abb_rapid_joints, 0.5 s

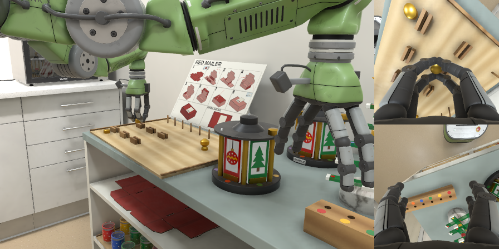R joints 18 -17 86 37 130 135 21, 483 -330 176, 0 0 -100, 0 100 0, 126, tips 18 -74 147, 18 74 147, -18 74 147, -18 -74 147. L joints 45 -10 51 60 44 -126 -133, 376 491 63, 0 0 -100, 68 74 0, 0, tips 18 4 146, 18 -5 146, -18 -6 146, -18 4 146. Torso joints 818. Base. Camera 135 -702 353, 33 91 -25, 94 -34 1
T_ROB_R: MoveAbsJ [18.4,-17.1,86.2,37.1,129.5,135.1,21.2], vmax, fine, tool0;
T_ROB_R: g_MoveTo 126.1;
T_ROB_R: Set_thumb [18.4,-73.8,146.7];
T_ROB_R: Set_index [18.4,73.7,146.7];
T_ROB_R: Set_middle [-18.4,73.7,146.7];
T_ROB_R: Set_ring [-18.4,-73.7,146.7];
T_ROB_L: MoveAbsJ [44.8,-9.6,50.5,59.7,44.1,-125.5,-133.2], vmax, fine, tool0;
T_ROB_L: g_MoveTo 0.0;
T_ROB_L: Set_thumb [18.3,4.4,146.0];
T_ROB_L: Set_index [18.4,-4.9,146.4];
T_ROB_L: Set_middle [-18.4,-5.5,145.6];
T_ROB_L: Set_ring [-18.4,3.9,145.8];
Set_torso [817.8];
Set_base [0.0,0.0,0.0];

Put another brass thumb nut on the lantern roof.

T_ROB_R: MoveAbsJ [18.4,-17.2,86.3,37.2,129.6,135.1,21.2], vmax, fine, tool0;
T_ROB_L: MoveAbsJ [29.5,-13.2,65.7,51.6,47.6,-130.9,-81.0], vmax, fine, tool0;
T_ROB_L: Set_thumb [18.2,-22.0,129.0];
T_ROB_L: Set_index [18.4,32.6,118.4];
T_ROB_L: Set_middle [-18.4,30.0,119.8];
T_ROB_L: Set_ring [-18.4,-32.0,119.8];
Set_base [0.0,-0.1,0.0];
